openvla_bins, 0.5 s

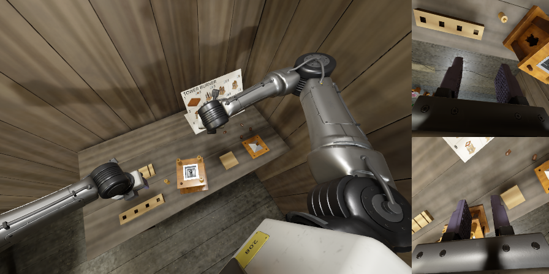R 18 -57 582, -2 3 100, 100 -4 2, 32. L -264 199 535, 1 46 89, 87 -44 22, 50. Base. Head -40 63. Camera 1646, 0 -46 -89

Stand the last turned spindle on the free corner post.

128 128 128 128 128 128 87 153 130 217 129 132 137 136 128 128 128 128 128
